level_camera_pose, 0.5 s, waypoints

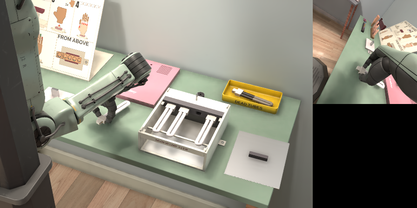R -154 972 1110, 1 100 0, -78 0 63, 12, tips 19 35 148, 20 78 150, 9 54 76, -13 52 67. Base. Camera 1017, 1 64 77, 100 -1 0
R461743528501600500422500563012t500500500i500500500m500500500r500500500 B500500500

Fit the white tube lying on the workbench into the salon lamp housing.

R465720528500600500428500570000t502516496i502485496
